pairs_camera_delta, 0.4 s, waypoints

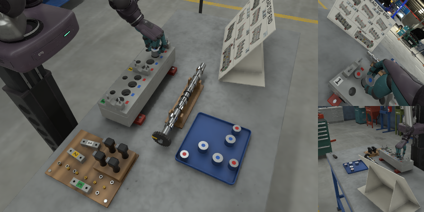R -16 -236 954, 5 65 76, 96 17 -20, 27, tips 15 26 124, 24 67 125, 6 68 125, -10 43 56, -22 42 51. Base. Camera 1568, -5 -64 -76

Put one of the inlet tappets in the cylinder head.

position x=+0 y=+6 z=+7 grip=-15 thumb thumb_x=+2 thumb_y=+16 thumb_z=-4 index index_x=-1 index_y=-8 index_z=-2 middle middle_x=+0 middle_y=-9 middle_z=-3 ring ring_x=+0 ring_y=+0 ring_z=+0 little little_x=+0 little_y=+0 little_z=+0 | base forward=+0 left=+0 turn_left=+0.0
